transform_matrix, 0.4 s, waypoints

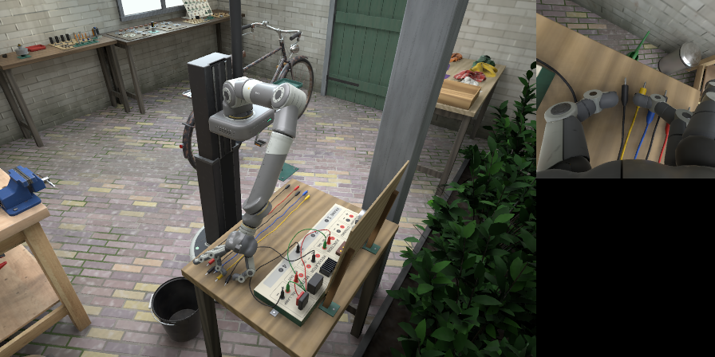R 427 -577 17, -6 -59 -81, -95 -21 22, 22, tips 0 -23 158, 30 125 157, 0 21 160, -30 124 157. Base. Camera 973 -1177 1039, -43 68 -59, 84 54 1
matrix: 0.303 -0.951 -0.057 0.427 -0.782 -0.214 -0.585 -0.577 0.545 0.221 -0.809 0.017; gripper: 0.022; thumb: 0.000 -0.023 0.158; index: 0.030 0.125 0.157; middle: 0.000 0.021 0.160; ring: -0.030 0.124 0.157
base: 0.000 0.000 0.000

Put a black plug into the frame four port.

matrix: 0.303 -0.952 -0.040 0.426 -0.779 -0.224 -0.585 -0.578 0.549 0.208 -0.810 0.008; gripper: 0.015; thumb: 0.000 -0.018 0.158; middle: 0.000 0.016 0.160
